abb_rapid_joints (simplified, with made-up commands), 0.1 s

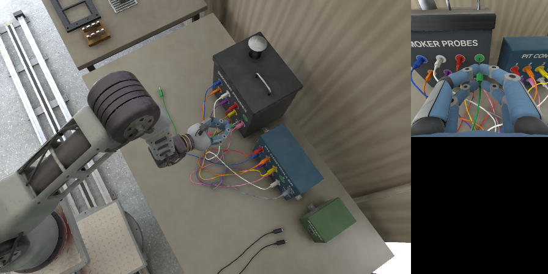R joints -9 63 119 7 -70 90, 776 74 186, 93 4 -36, 4 -100 1, 0, tips 19 -6 145, 18 6 145, -18 10 146, -18 -9 146. Torso joints 615. Base. Camera 538 -224 1175, 15 29 -95, 88 -47 0
MoveAbsJ [-8.8,62.6,119.0,6.5,-70.3,89.7], v10, fine, tool0;
g_MoveTo 0.0;
Set_thumb [18.5,-5.9,145.2];
Set_index [18.4,5.7,144.5];
Set_middle [-18.4,9.6,146.3];
Set_ring [-18.4,-8.6,146.3];
Set_torso [614.6];
Set_base [0.0,0.0,0.0];

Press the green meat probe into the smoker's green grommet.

MoveAbsJ [-8.8,62.7,118.5,6.5,-69.8,89.7], v20, fine, tool0;
Set_thumb [18.5,-0.1,142.3];
Set_index [18.4,-2.8,140.8];
Set_middle [-18.4,-3.2,140.8];
Set_ring [-18.4,4.3,140.8];
Set_base [0.0,0.1,0.0];
